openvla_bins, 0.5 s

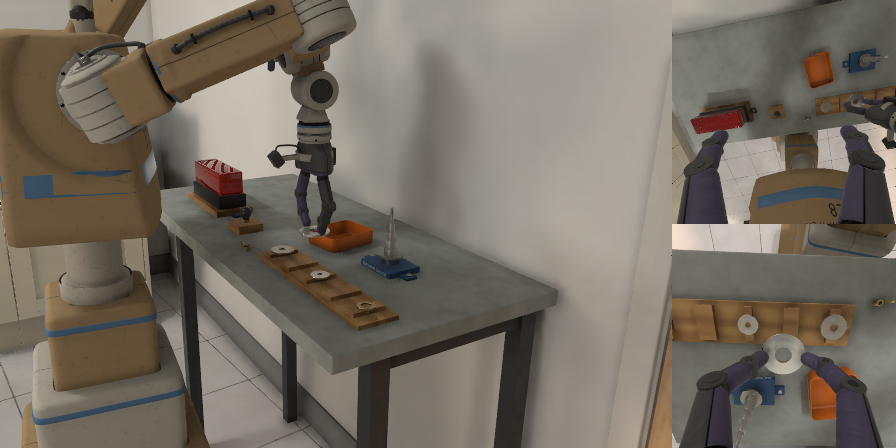R -39 -3 1131, -1 95 31, -51 -27 81, 37, tips 0 -26 146, 0 27 147. L -108 -317 1278, -1 95 31, 41 29 -87, 126, tips 0 75 146, 0 -74 147. Base. Camera 437, 1 -95 -31

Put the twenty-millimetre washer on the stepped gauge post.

194 72 117 128 128 128 45 128 128 128 128 128 128 128 128 128 128 128 128 255 128 128 128 128 128 128 128 128 128
